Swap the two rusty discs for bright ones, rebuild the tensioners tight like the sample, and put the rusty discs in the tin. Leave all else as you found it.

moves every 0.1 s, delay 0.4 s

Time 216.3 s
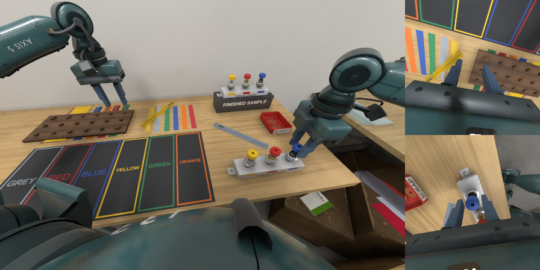C545 R569576310500600499506499400037e622530260 L428563350500600500401500483043e382527293 E515545

R500500500500448501500
R500500500499448500500
R500500500499448500500
R500500500500448500500e500502500
R500500500500459500500
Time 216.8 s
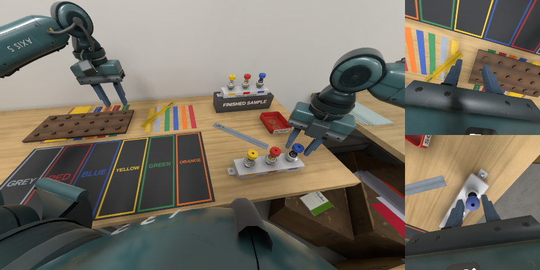C545 R569576310500600500586500449037e622532260 L428563350500600500401500483043e382527293 E515545

R500500500500480500500
hold
hold
R500500500500500500463
hold
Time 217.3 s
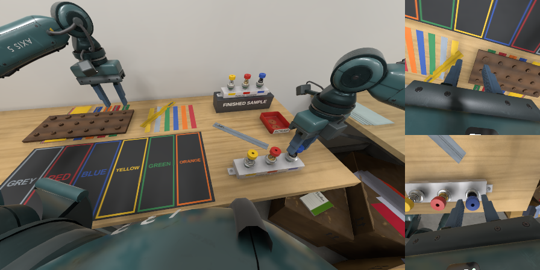C545 R569576310500600501593499537037e622533260 L428563350500600500401500483043e382527293 E515545

hold
hold
hold
hold
R500500500500512500500
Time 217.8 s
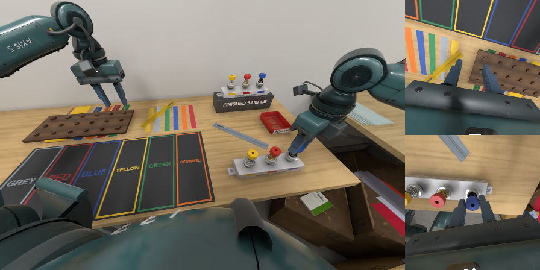C545 R569576310500600501591499542025e622534260 L428563350500600500401500483043e382527293 E515545

R500500500500533500500
R500500500500547500500e500494499
R500500500501551500500
R500500500501552499500
R500500500501553499500
R499500500501553499500
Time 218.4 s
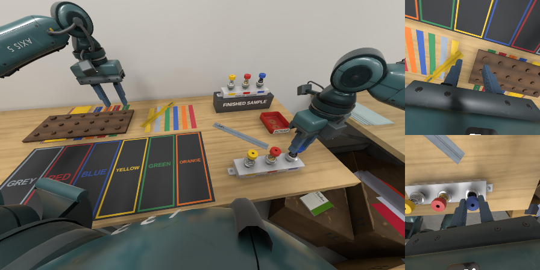C545 R569576310500600500598500520024e622534260 L428563350500600500401500483043e382527293 E515545

R499500500501552499500e500496500
R499500500501552499500
R499500500501552499500
R499500500500552499500e500497500
R499500500501552500500
